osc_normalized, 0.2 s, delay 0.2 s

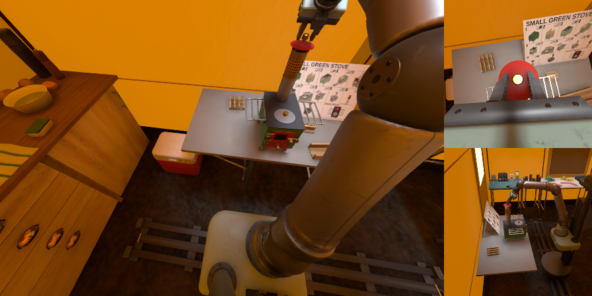R 651 -47 459, 55 -4 -84, -7 -100 0, 33. Base. Camera 4 159 668, 56 8 -82, 13 -99 0

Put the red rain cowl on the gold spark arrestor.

[-0.037, 0.001, 0.056, 0.000, 0.000, 0.000, 0.24, 0.000, 0.000, 0.000]
